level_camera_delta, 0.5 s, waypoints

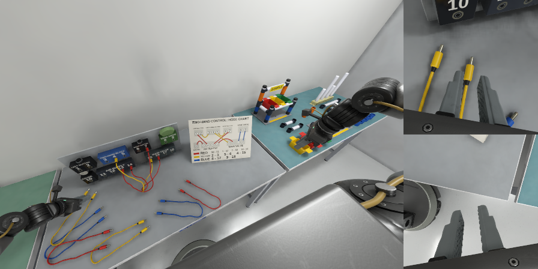R 441 471 393, -19 97 16, 64 0 77, 20. L -626 754 260, 5 79 61, 100 0 -8, 20. Base. Head -21 46. Camera 812, 0 72 70, 100 0 0

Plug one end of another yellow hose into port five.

R500500500 L501543520500502500500 B500500500
